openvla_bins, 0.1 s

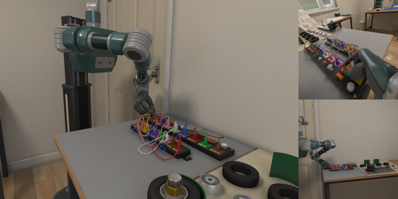R 19 70 861, 55 80 -25, -55 12 -83, 0, tips 16 39 124, 25 57 126, 7 45 63, -10 43 56, -22 42 51. Base. Camera 293, 3 -98 -21

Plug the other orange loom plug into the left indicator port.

127 128 127 128 128 128 1 128 126 129 127 130 129 128 128 128 128 128 128 128 128 128 128 128 128
